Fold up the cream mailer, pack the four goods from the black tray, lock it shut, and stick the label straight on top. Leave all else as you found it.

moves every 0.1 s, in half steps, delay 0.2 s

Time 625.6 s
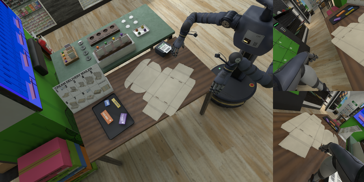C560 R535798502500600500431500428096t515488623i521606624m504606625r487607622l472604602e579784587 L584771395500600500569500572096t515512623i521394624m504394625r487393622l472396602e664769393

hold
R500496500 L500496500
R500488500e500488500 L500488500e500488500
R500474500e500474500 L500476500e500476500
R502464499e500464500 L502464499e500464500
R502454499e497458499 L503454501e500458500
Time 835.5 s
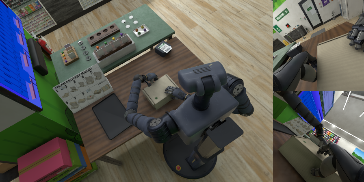C560 R504810404443572538440431541061t516513626i521586627m504593626r488594622l472595607e623786353 L477813439522598498431514429003t513462624i520444625m504444626r488443622l472442609e435766347

R484506529t498504500 Lt503500500i501500500
R493504513t497505500i500501499m500500499 L504504500
R508500489t496502501i500504500m500501500r500503500l500503499 L497504508
R513498482t496497500i500506500m500503500r500506500l500506498 L495502512
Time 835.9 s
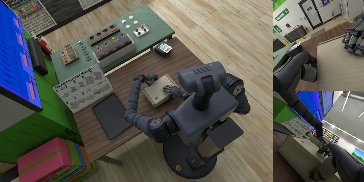C560 R500810408442572538441430541073t519503624i521588626m504593626r488589622l473590609e620788358 L477813439521598499431514429003t514462624i521444625m504444626r488443622l472442609e435766347

R509500486t498493500i500506500m500503500r500507500l499506498e505494475
Re502498490 Lt499500500
Rl500502499
hold
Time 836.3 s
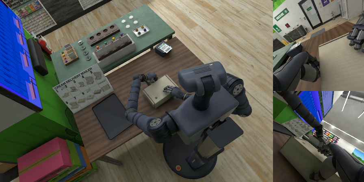C560 R502810405442571539441430540081t515499625i521595626m504595626r488595622l472596607e621787352 L477814441522598498431514429003t517462624i522444625m504444626r488443622l472442609e436766349

Li499500500
hold
L500498500
hold
hold
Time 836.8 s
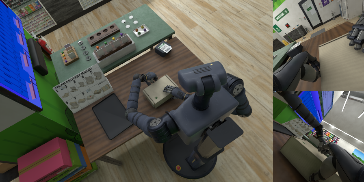C560 R502810405442571539441430540084t515497625i521596626m504596625r488596622l472597606e621787352 L477814441522598498431514429003t516462624i521444625m504444626r488443622l472442609e436766349

hold
R513476491t500504500i500496500m500496500r500496500l500499501 L496480500e488486502
R530452489501500502500m500495500r500495500l500496502 L490456498
R566444513504506503500i500496500m500495500r500495500l500498501e559462496 L483434498
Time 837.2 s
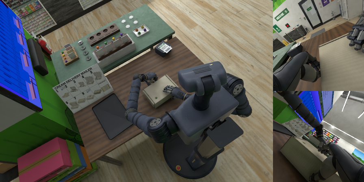C560 R503808404441571539442430540081t515498625i521595626m504595625r488595622l472597606e622786353 L476812441522598498431514429003t516462624i521444625m504444626r488443622l472442609e435765349

R594444541505514506500t500506500i500493500m500492500r500492500l500493502e564450466 L478426493
R592460555507516510500t500510500i500491500m500495500r500495500l500496502e530460419 L478440480501496502500
R579482560510518511500i500496500m500495500r500495500l500496501e469482372 L480460466502490504500
R573496561509522509500t500504500i500496500m500495500r500495500l500494500e417500356 L477472456502484504500t500497500i500502500m500504499r500504500l500504500
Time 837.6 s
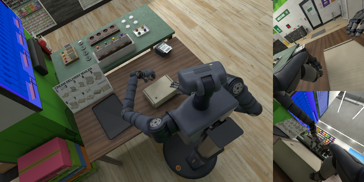C560 R520796412441567546448425542065t515506625i521586626m504586625r488587622l473590609e633778345 L472798439521598499432514428003t515462624i521444625m504444626r488443622l472442609e429759347

R571504583509522509500t500502500i500496500m500495500r500495500l500494500e404518408 L475482439505478504500t500495500i500504500m500505499r500505500l500505500
R563506611509520509500t500503500m500495500r500495500l500495500e424538488 L475492423505470506500m500504500r500505500l500505500
R532508634505514506500i500495500m500495500r500495500l500494500e471552578 L476498416506468508500i500503500m500500501
R499514643502506504500t500503500i500495500m500495500r500495500e508550643 L478498415506468508500t500493498i500503499m500501500
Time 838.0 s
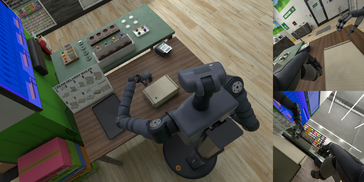C560 R534796427444560558459420543056t515511625i521582626m504581626r488582622l473584609e620779327 L467794428517598504442514420000t515459624i521446625m504448625r488447622l472446609e422759336

R479516649t500503500i500495500m500496500r500496500l500496500 L478498415506466508500t501483494i500508497m501504498
R471518646t500504500i500496500m500496500r500496500l500497500 L477498417505468506500t503473487i499514494m501508496
R470516645t500505500 L478498428505474504500t504470484i498517492m501508495
R470516645t500505500i500497500m500497500r500497500l500498500 L485498445505480504500m500508496
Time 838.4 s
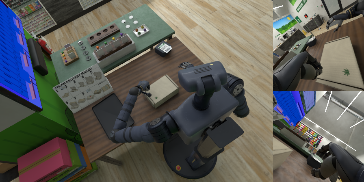C560 R533799459445557561463418543046t515515625i521576626m504576626r488576622l473578609e617789352 L462793410509599513463516408000t515455624i521447625m504449625r488449622l472447609e415758312

R471518646t500501500i500499500m500499500 L493500470502488504500
R472518644501500497500t500506499i500495499m500497499l500498500e410500608 Lt502484490i494507496
R476516621t500503500i501499500m500499500 Lt503489493
R480512590t500505499i500497500m500499500 Li496507497
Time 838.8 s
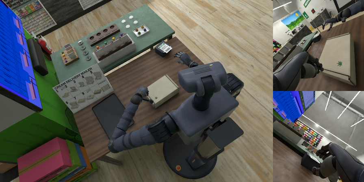C560 R527802491445557561463418543039t515519625i520573626m504573625r488573622l473575609e606792381 L459792400504598517475518405000t515439617i524456622m504454623r488449622l472447609e414755298

R489506549t500501500i500501500 Lt505490494i499510495
Rt500499500
R503500501500500500500
Rt500499500
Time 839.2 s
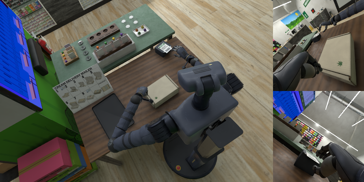C560 R523804507445557561462418543033t515523624i521571625m504571625r488572622l473574609e591790397 L458793400504599516474517405000t513439616i520454623m504455622r488449622l472447609e414755298

hold
hold
R499500498
R496502502t500502500i500499500r500499500l500499500
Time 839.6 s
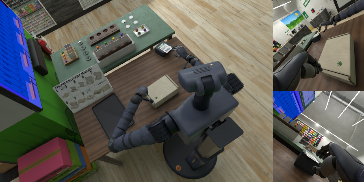C560 R524804507445557561462418543034t515522624i521571625m504571625r488572622l473574609e591790397 L459793400504599516474517405000t513439616i520454622m504455622r488449622l472447609e414755298

R490504512t501507499i500497500m500498500
R483506520t500501500i500501500m500499500r500496500l500497500
R476508526t500504500i500498500m500498500r500497500
R471508531t499500500m500498500l500498500
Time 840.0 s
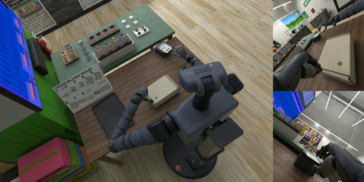C560 R522805509445557561462418543029t515526624i521570625m504570625r488572622l473573609e589789398 L459793400504599517474517405000t513439616i520454622m504455622r488449622l472447609e414755298

R470506534t500503500i500496500m500495500r500496500l500495500
R473504530t500503500i500496500m500495500r500495500l500495500
R479502525i500496500m500495500r500495500l500495500
R486500516t500503500i500496500
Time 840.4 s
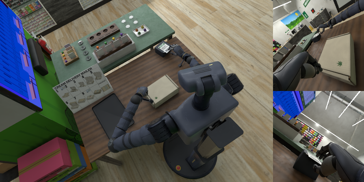C560 R516807516445557561462418543024t515528624i521567625m504566625r488567622l472568609e580786404 L459793400504599516474517405000t513439616i520454622m504455622r488449622l472447609e414755298

R495500507i500499500m500499500
Rt500501500i500498500m500499500
Rt500502500
R500500500t500506498i500496499m500497499r500495500l500495500
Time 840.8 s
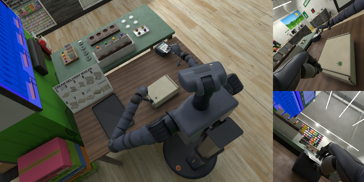C560 R514807519445557561462418543017t515531624i521563625m504563625r488563622l472565609e576784408 L459793400504599516474517405000t513439616i520454622m504455622r488449622l472447609e414755298

Rt500504500i500496500m500495500
Ri500496500r500495500l500495500
Rm500496500r500495500l500495500
Rt500502500i500496500m500495500r500495500l500495500
Rt500503500i500496500m500495500r500495500l500495500
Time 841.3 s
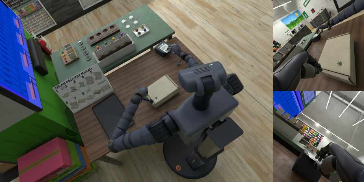C560 R513807519445557561462418543009t515535624i521559625m504558625r488558622l472560609e576784408 L459793400504599516474517405000t513439616i520454622m504455622r488449622l472447609e414755298

Rt500504500i500496500m500495500r500496500l500496500
Ri500495500m500500499
Rt500502500i500497500m500499499r500498500
Rt500506498i500498499m500497499r500497500l500498500
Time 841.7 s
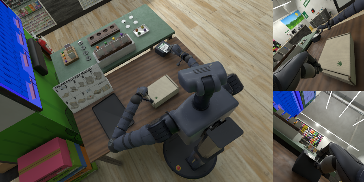C560 R514807519445557561462418543004t515536624i521555625m504554626r488552622l472554609e576784408 L459793400504599516474517405000t513439616i520454622m504455622r488449622l472447609e414755298

Rt501512496i500496498m500496499r500498499
Rt501515494i500495497m500495498r500497499
hold
R500498500t501513496i499494498m500494498r501496498l500499500
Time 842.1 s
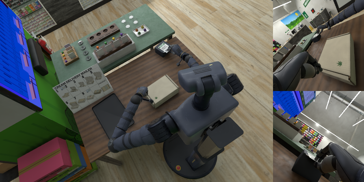C560 R514807519445557561462418543001t515537624i521553625m504554625r487551622l472551609e576784408 L459793400504599516474517405000t513439616i520454622m504455622r488449622l472447609e414755298

R500488500i499494498
R499472503
R499452503i500494498m501494497l501499500
R498434501r500498499
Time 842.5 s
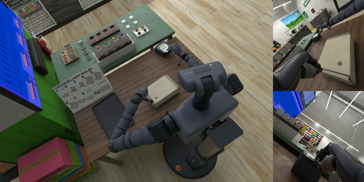C560 R513805519445557561462418542000t515540624i521552625m503552626r487551622l472550609e577784408 L459793400504599516474517405000t513439616i520454622m504455622r488449622l472447609e414755298

R499424494e564484518
R496416488e585468532
R493420479 L500500500
R492446450500502500500
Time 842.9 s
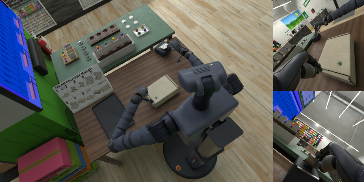C560 R513792519445557561462418543000t515541623i521552625m504551625r488548620l473549609e587782411 L459793400504599516474517405000t513439616i520454622m504455622r488449622l472447609e414755298

R492476421
R492492403497504499500
R486494383497506499500
R485496363496506497500
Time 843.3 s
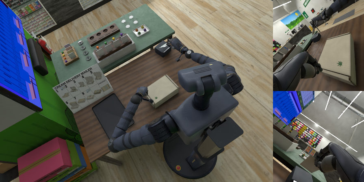C560 R512780506447557562463418544000t515541623i521552625m504551625r488548620l473549609e613766420 L459793400504599516474517405000t513439616i520454622m504455622r488449622l472447609e414755298

R484498355496506497500
R484496355499506498500e513522468
R483496355499506498500e499532464
R481494356499506498500e487544457
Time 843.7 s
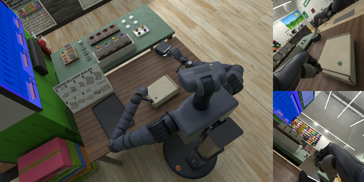C560 R509779476451560563464420548000t515541623i521552625m504551625r488548620l473549609e620768414 L459793400504599516474517405000t513439616i520454622m504455622r488449622l472447609e414755298

R481494356499508498500t501509497i499493497e474554450
R479496357499508498500e461562444
R464502363499506498500e440570434
R446510377499504498500e420570429
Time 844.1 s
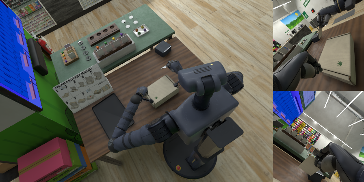C560 R506778448454561565466421550000t515541624i521552625m504551625r488548620l473549609e618775406 L459793400504599516474517405000t513439616i520454622m504455622r488449622l472447609e414755298

R435516410e417554442
R437520445e429536460
R462512475e458516481
R487504493500500500500
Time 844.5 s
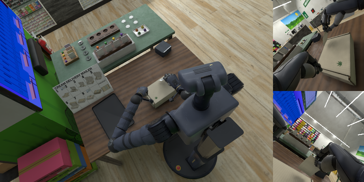C560 R496780422457562566467421552000t515541624i521552625m504551625r488548620l473549609e603789393 L459793400504599516474517405000t513439616i520454622m504455622r488449622l472447609e414755298

hold
hold
hold
hold
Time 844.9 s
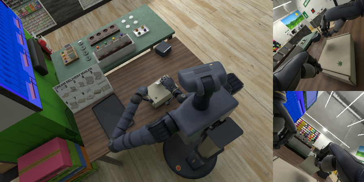C560 R491782419457562566467421552000t515541624i521552625m504551625r488548620l473549609e598791390 L459793400504599516474517405000t513439616i520454622m504455622r488449622l472447609e414755298

R500512500 L515502515
R502522499 L531504533
R504524498 L546504553500502500500
R504524495 L556506563
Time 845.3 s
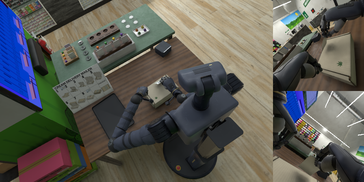C560 R491783419457562566466421552000t515541624i521552625m504551625r488548620l473549609e598791390 L460793401504599516474517405000t513439616i520454622m504455622r488449622l472447609e414756300

R511528483 L560508568500504500500
R520532469 L562508567
R521540466 L564516561
R517544473e518498486 L562526553
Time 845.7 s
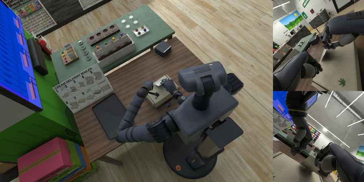C560 R493788417457562566467421552000t515541624i521552625m504551625r488548620l473549609e601791388 L471794414505599516472517405000t513439616i520454622m504455622r488449622l472447609e421766316

R512542480e514498493 L548530540
R509536486e510500493 L535528527502502499500
R504522491 L520516512
R502508495
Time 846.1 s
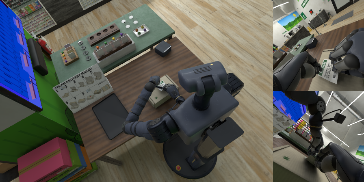C560 R496797411457562566467421552000t515541624i521552625m504551625r488548620l473549609e605791384 L484799426505599516472517405000t513439616i520454622m504455622r488449622l472447609e431772330

hold
hold
R497484506 L482486491
R491470514 L466470482
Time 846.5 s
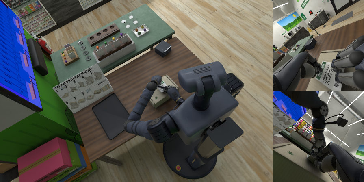C560 R497800410457562566467421552000t516541624i521552625m504551625r488548621l473549609e606791383 L487801428505598516471517406000t513439616i520454622m504455622r488449622l472447609e433774331

R487460518 L452464473
R484456522 L446466465
R483456527500498500500 L448476462
R483458527500496500500 L458486463498500501500
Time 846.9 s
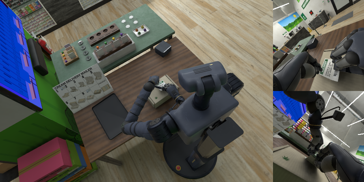C560 R496795412457562566467421552000t516541624i521552625m504551625r488548621l473549609e604792385 L480796424505598517471518406000t513439616i520454622m504455622r488449622l472447609e427770327

R487464523501492502500e494490532 L470494473
R492472515501488502500 L482496482
R498482510500488500500 L491500491
R503488505500488500500
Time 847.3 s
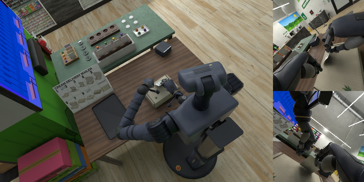C560 R492786418455562565465421551000t516541624i521552625m504551625r488548620l473549609e601791390 L470793417505599516471517406000t513439616i520454622m504455622r488449622l472447609e421765318

R501492502
hold
hold
hold
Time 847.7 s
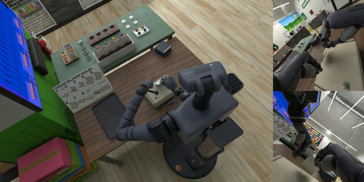C560 R492783419450562561461421548000t516541624i521552625m504551625r488548620l473549609e604788394 L469793415505599516471517406000t513439616i520454622m504455622r488449622l472447609e420765317

R500514500 L508500507
R504528498 L520502517
R512538485 L533508528
R519540472 L545512538
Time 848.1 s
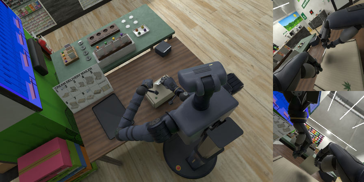C560 R491784419450561561461421548000t516541624i521552625m504551625r488548620l473549609e604788394 L470793416505599516471517406000t513439616i520454622m504455622r488449622l472447609e420765318

R520542469e520500483 L553518540
R517544473t500509496m500495497 L554526537
R512542480 L543532530
R509538484 L531534520
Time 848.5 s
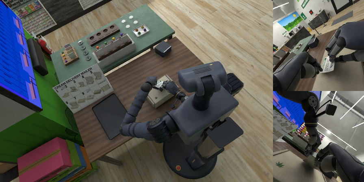C560 R495792414450561561461421548000t516541624i521552625m504551625r488548620l473549609e608789390 L479795423505599516471517406000t513439616i520454622m504455622r488449622l472447609e427769327

R506522490 L516522509
hold
hold
hold
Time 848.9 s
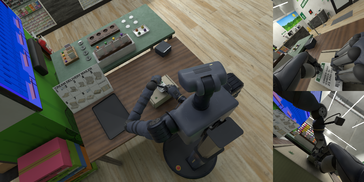C560 R497800411450561561461421548000t515540623i521552625m504550624r488548621l473549609e610789387 L486802428505599516471517406000t513439616i520454622m504455622r488449622l472447609e433774332

R500502500 L503510494
R500504500 L507520487
L509518484
Rt500507498i500495498m501497499 L511512483m501502499
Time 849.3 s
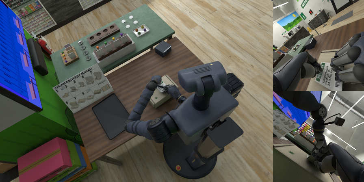C560 R497800411450561561461421548000t515540623i521552625m504550624r488548621l473549609e610789387 L487803427505599516471517406000t513439616i520454622m504455622r488449622l472447609e433775330

Rt500503499i500499499m500499499 L507510487
Rt500499500i500501500m500501500r500501500l500501500
Rt500498500i500503500m500502500r500502500l500503500
Rt500497500i500504500m500503500r500504500l500504500
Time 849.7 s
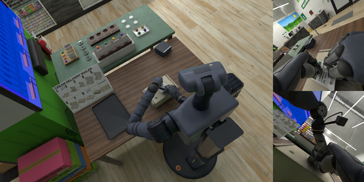C560 R497801411450561561461421548000t515539624i521552624m504550624r488548621l473549609e610789387 L488804425505598517471518406000t513439616i520454622m504455622r488449622l472447609e434775329

Rt500496500i500505500m500505500r500505500l500505500
Rt500490501i500509501m500511501r500508500l500516500
Rt500489500i500508501m500510501r500512501l500513500
Rt499489500i500506501m500507501
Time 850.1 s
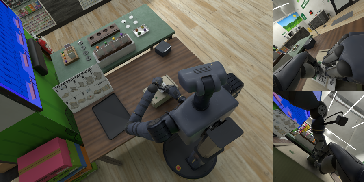C560 R497801411450561561461421548004t515536624i521556624m504554624r488552621l473553609e610789387 L488804425505598517471518406000t513439616i520454622m504455622r488449622l472447609e434775329

Rt499493500m500503500r500506501l500503500
Rr500503500
R506500490t498494501m500501500
R512500480
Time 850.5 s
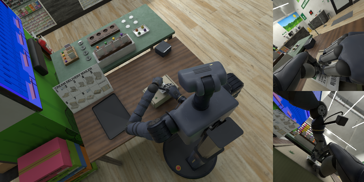C560 R497800411450561561461421548022t516527623i521564626m504564625r488564622l473567609e610789387 L488804425505598517471518406000t513439616i520454622m504455622r488449622l472447609e434775329

R519498472
R523496466
R525492462
R524488460t500497501e519496488
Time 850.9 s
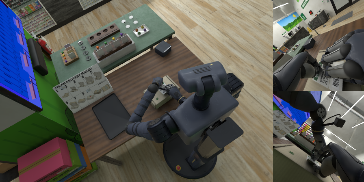C560 R499800407450561561462421548024t514525624i521564626m504565625r488565621l473567609e613789384 L489804425505598517471517406000t513439616i520455622m504455621r488449622l472447609e434775329

R521484466
R516482475t501501500
R509486486t501503500
R502496495t501504499
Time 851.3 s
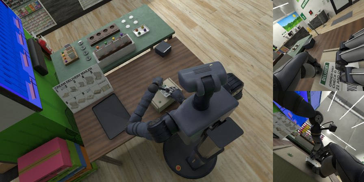C560 R503798401450561561461421548028t514521625i521564626m504565625r488565621l473567609e615788383 L489804425505598516471517406000t513439616i520455622m504455621r488449622l472447609e434776329

hold
Rt501504499
hold
L497508499
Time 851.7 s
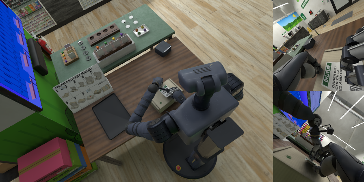C560 R505796399450561561461421548024t515526624i521564626m504565625r488566621l473567609e616788382 L489804425505598517471517406000t513439616i520455622m504455621r488449622l472447609e434775329

L499500494500494500500
L502494487500490500500
R500500500 L515494472
L526498459
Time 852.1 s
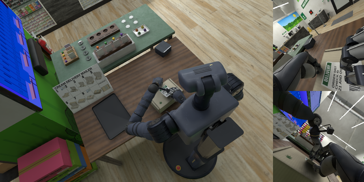C560 R504796399450562561461421548021t515528624i521564626m504565625r488566621l473567609e616788382 L488804424505598517474517405000t513439616i520454622m504455621r488449622l472447609e434777328

L530506457
L525508466
L519510476
L513514482498498501500e502504490
